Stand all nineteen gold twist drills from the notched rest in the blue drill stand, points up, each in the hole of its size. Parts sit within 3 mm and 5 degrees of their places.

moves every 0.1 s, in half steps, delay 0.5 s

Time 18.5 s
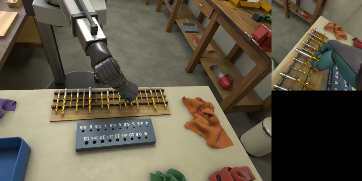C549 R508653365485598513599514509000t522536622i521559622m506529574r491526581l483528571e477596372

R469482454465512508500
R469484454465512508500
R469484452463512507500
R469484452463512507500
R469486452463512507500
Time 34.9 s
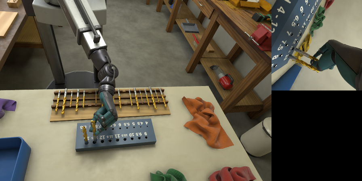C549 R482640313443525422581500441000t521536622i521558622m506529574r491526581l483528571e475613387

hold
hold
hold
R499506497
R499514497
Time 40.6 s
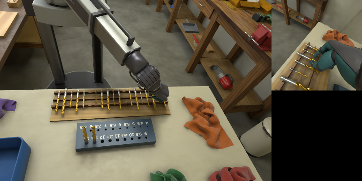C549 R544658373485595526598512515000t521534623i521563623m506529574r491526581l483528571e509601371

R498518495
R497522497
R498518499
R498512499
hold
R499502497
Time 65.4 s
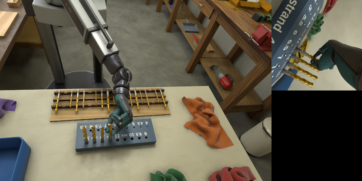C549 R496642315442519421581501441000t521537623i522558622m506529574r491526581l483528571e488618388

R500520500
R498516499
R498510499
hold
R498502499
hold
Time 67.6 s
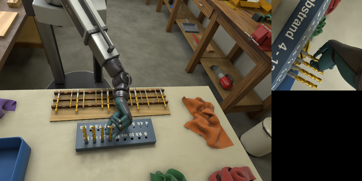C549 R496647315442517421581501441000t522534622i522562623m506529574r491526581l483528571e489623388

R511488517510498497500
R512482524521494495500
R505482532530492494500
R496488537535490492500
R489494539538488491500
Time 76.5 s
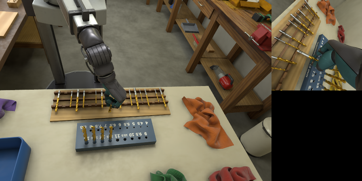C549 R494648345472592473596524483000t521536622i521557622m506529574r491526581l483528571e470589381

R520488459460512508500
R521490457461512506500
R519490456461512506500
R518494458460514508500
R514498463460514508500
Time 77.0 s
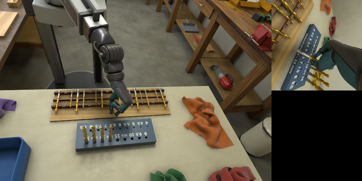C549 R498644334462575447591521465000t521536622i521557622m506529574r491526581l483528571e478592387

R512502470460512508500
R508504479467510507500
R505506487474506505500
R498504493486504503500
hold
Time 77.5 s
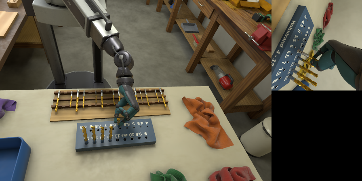C549 R503640322450551430585512449000t522536622i521557622m506529574r491526581l483528571e489600388

hold
hold
R498502495
R495506492
R493512491499500502500
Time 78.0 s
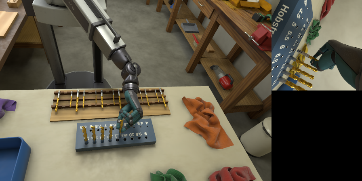C549 R505640318443530424580503441000t522536622i521557622m506529574r491526581l483528571e495612388

R492514493
R494516493
R495516496502500501500
R497512497
R498506499
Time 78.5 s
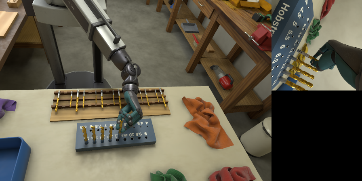C549 R505641317442529424580503440000t522536622i521557622m506529574r491526581l483528571e495612388

hold
hold
R499500497
hold
R499502497
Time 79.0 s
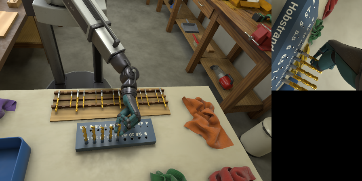C549 R504645316442529424580504440000t522536622i521557622m506529574r491526581l483528571e495615387

R498506499
R498512499502500501500
R499518497
R499520497
R499518497
R499512497
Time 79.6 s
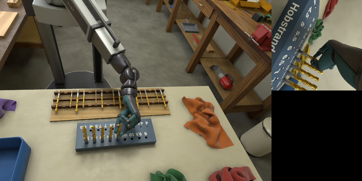C549 R504645316442529424580504440000t522536622i521557622m506529574r491526581l483528571e495616387

hold
hold
hold
R500500500t503497500i500506501
Rt505496500i500509502
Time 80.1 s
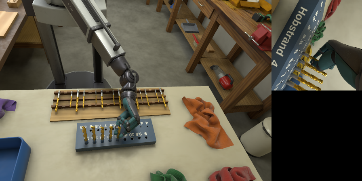C549 R504650316442529424580505440000t522536622i521557622m506529574r491526581l483528571e495619386

Rt506496500i499510502
Rt502498500i500504501
Rt497501500i500498500
Rt495502500i501495499
hold
hold
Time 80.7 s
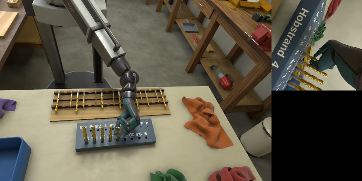C549 R504650316442529424580505440000t525533622i521563623m506529574r491526581l483528571e495620386

Ri500499500
Ri500498500
Ri500499500
Ri500501500
hold
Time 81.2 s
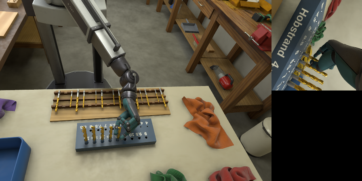C549 R504650316442529424580505440000t522534622i521561622m506529574r491526581l483528571e495620386

R501498503
R506494511
R514486520510496497500
R519482529519494495500
R519482535528492494500
R519486540533490493500
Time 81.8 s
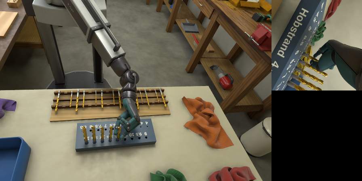C549 R504650316442529424580505440000t522534622i521561623m506529574r491526581l483528571e495620386

R516490541535488492500
R516494541536488490500
R516494541536488490500
R516496541535488492500
R515498540535488492500
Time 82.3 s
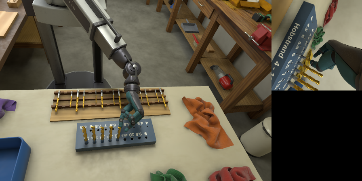C549 R508647323446542427583510445000t522534622i521562623m506529574r491526581l483528571e496612390

R515500538536488490500
R515502540538488491500
R515502540537488493500
R512504541537488493500
R510506540538490491500
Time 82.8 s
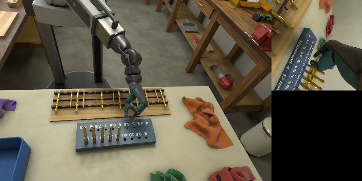C549 R514646335458566438589519459000t522534622i521562623m506529574r491526581l483528571e493599392

R510506540538490491500
R510508540537488493500
R511510538537488493500
R509512538537488493500
R506514539538488491500
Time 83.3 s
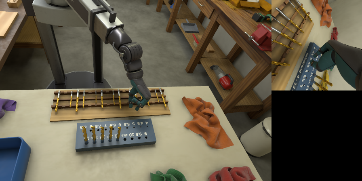C549 R518647347469585459594523476000t522534622i521562623m506529574r491526581l483528571e491591390

R504518540538490491500
R503522537537490493500
R502526533537488493500
R500528523537488493500
R498528512537490493500
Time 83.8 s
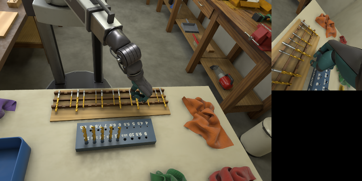C549 R522649358477596482597522492000t522534622i521562623m506529574r491526581l483528571e490589384

R497524503530490494500
R498516499523492496500
R496508499513496499500
hold
hold
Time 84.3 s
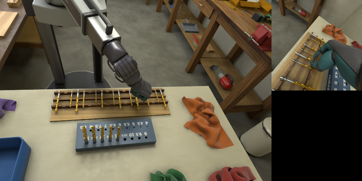C549 R524655368485598511599514508000t522534622i521562623m506529574r491526581l483528571e490596376

R499500497
hold
R499506497
R499512497
R499518497
R499522497497500501500
R499520497
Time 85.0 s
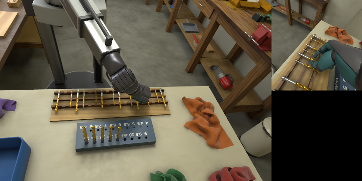C549 R523658369487595527598509515000t522534622i521562623m506529574r491526581l483528571e490602368

R498512499
R498506499
hold
hold
hold
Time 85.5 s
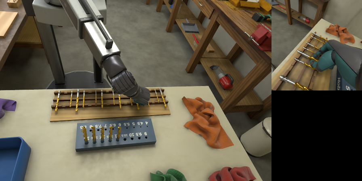C549 R523662369486596526598510515000t522534622i521562623m506529574r491526581l483528571e490605368

R499498497
hold
R498498499
R498498499
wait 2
Rt499504501i500494499
hold
Rt499503500
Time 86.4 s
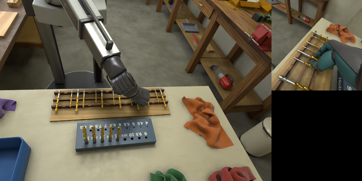C549 R523663369486596526598510515000t522534622i521562623m506529574r491526581l483528571e490606368

Rt500504499i499495499
Rt500506498i499493498
Rt500507496i499491497
Rt500509496i500490497
Rt501510495i500491497
Rt501511496i500492498
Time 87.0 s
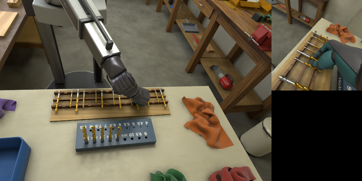C549 R523663369486596526598510515000t521536623i521558622m506529574r491526581l483528571e490606368

hold
hold
hold
R501498498
R501496498
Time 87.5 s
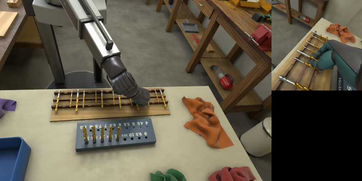C549 R523663369486596526598510515000t521537622i522557622m506529574r491526581l483528571e490606368

R499492497
R498484499
R498478499
R498474499
R499474497
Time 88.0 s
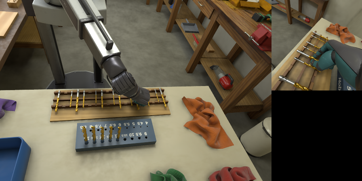C549 R524663369486596526598510515000t522537622i522557622m506529574r491526581l483528571e490606368

R499482497
hold
hold
hold
R500492496490504503500
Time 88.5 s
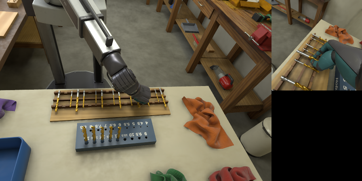C549 R523658369486596526598510515000t522537622i522557622m506529574r491526581l483528571e490602368

R500486489479508505500
R500480478470510506500
R500478466466512506500
R499478457463514507500
R496480454461514506500
R495480453461512506500
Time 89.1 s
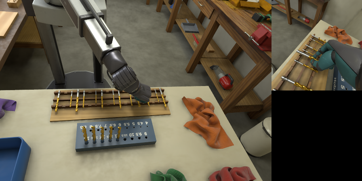C549 R524657369486596524598511514000t522537622i522557622m506529574r491526581l483528571e490600369

R495482453460512508500
R492482454460514508500
R490482453461514506500
R490482453461514506500
R488484453460514508500
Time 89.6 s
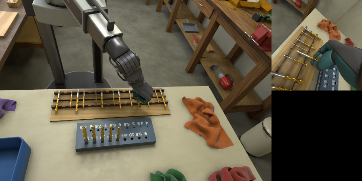C549 R523652359481598496598519498000t522537622i522557622m506529574r491526581l483528571e491592377

R486486452460514508500
R486486452460512508500
R488486454460512508500
R485488456460514508500
R484488453461514506500
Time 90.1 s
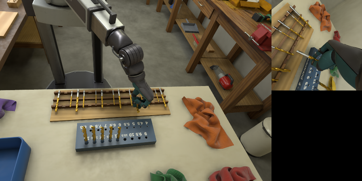C549 R521647346472590466595522480000t522537622i522557622m506529574r491526581l483528571e492589384

R484490453463514507500
R484492453460514508500
R485494456460514508500
R485498462460512508500
R487502467462512509500
